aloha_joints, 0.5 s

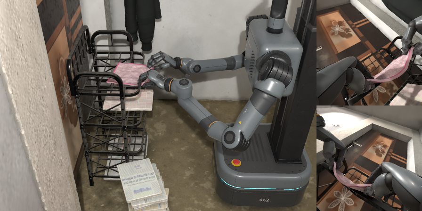R joints -11 31 -16 118 41 12 -17, 579 -202 606, 89 32 -32, 29 12 95, 0, tips 16 36 125, 24 53 126, 6 51 126, -13 48 121. L joints 24 28 -52 101 -48 -35 83, 609 -44 610, 73 -29 -61, -56 24 -79, 0, tips 16 -37 124, 24 -52 125, 6 -52 126, -13 -47 121. Torso joints 282. Camera 468 1401 1544, 4 -80 -59, -100 -4 -1
[0.426, 0.486, -0.899, 1.770, -0.844, -0.618, 1.449, 0.00, 0.016, -0.037, 0.124, 0.024, -0.052, 0.125, 0.006, -0.052, 0.126, -0.013, -0.047, 0.121, -0.198, 0.536, -0.280, 2.063, 0.719, 0.216, -0.295, 0.00, 0.016, 0.036, 0.125, 0.024, 0.053, 0.126, 0.006, 0.051, 0.126, -0.013, 0.048, 0.121, 0.282]

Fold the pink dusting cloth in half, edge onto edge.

[0.450, 0.500, -0.912, 1.793, -0.766, -0.650, 1.397, 0.00, 0.022, -0.076, 0.104, 0.022, -0.027, 0.113, 0.006, -0.037, 0.118, -0.012, -0.047, 0.120, -0.195, 0.510, -0.252, 2.085, 0.719, 0.144, -0.297, 0.00, 0.022, 0.078, 0.103, 0.022, 0.029, 0.114, 0.006, 0.036, 0.118, -0.012, 0.048, 0.121, 0.281]
